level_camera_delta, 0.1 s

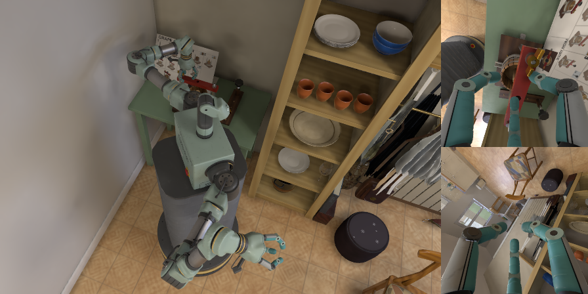R 249 1091 314, 83 56 1, -9 11 99, 30, tips 0 -23 147, 20 11 147, -20 11 147. L -109 1435 1414, 0 100 1, -38 -1 92, 56, tips 0 37 147, 31 -18 146, -31 -18 147. Base. Camera 1713, 5 84 55, 100 -6 0

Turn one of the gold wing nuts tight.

R500500500500500500501t500500500i500501500m500501500 L468500479499510500501t500499500i500500500m500500500 B500500500
